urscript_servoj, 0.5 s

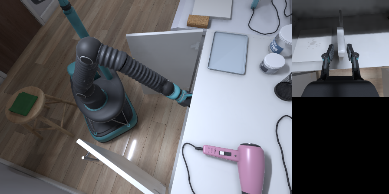R joints -52 25 111 -148 13 -27, 516 530 577, 60 57 -56, 68 -73 0, 38. Torso joints 131. Camera 716 209 1442, -43 10 -90, 46 88 -12
servoj([-0.9008, 0.4284, 1.9357, -2.5762, 0.2287, -0.4665])
rq_move(154)
set_torso([0.131])

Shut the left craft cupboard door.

servoj([-0.9115, 0.3301, 2.0318, -2.5385, 0.2308, -0.4977])
